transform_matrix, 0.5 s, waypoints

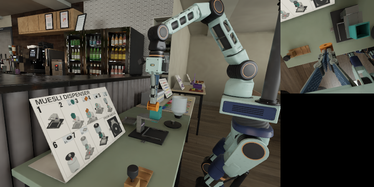R 356 413 251, 1 -3 -100, 16 -99 3, 2. Base. Camera 82 965 383, 52 -83 -17, -84 -54 5
matrix: 0.987 0.162 0.008 0.356 0.162 -0.986 -0.026 0.413 0.004 0.027 -1.000 0.251; gripper: 0.002
base: 0.000 0.000 0.000

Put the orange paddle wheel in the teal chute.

matrix: 0.988 0.152 0.003 0.394 0.152 -0.988 -0.014 0.305 0.001 0.014 -1.000 0.281; gripper: 0.000
